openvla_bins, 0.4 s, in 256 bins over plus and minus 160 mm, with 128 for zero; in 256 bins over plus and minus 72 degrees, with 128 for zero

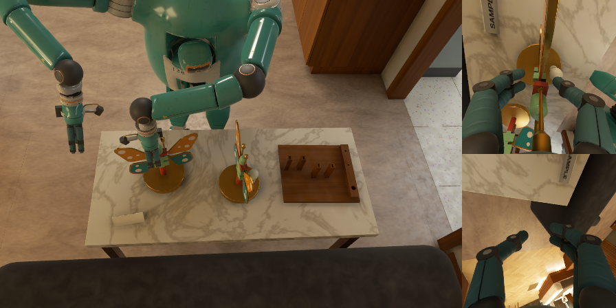R -475 -31 1109, -15 81 57, 35 58 -73, 34, tips 0 -26 145, 12 25 147, -12 25 147. L -257 2 1177, -8 51 86, -27 -84 47, 44, tips 0 31 145, 12 -30 147, -12 -30 146. Base. Camera 1193, 6 -50 -86

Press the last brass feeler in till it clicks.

128 128 128 128 128 128 69 128 128 128 128 128 128 128 128 128 131 120 120 130 130 127 89 128 128 128 128 128 128 128 128 128 128 128 128
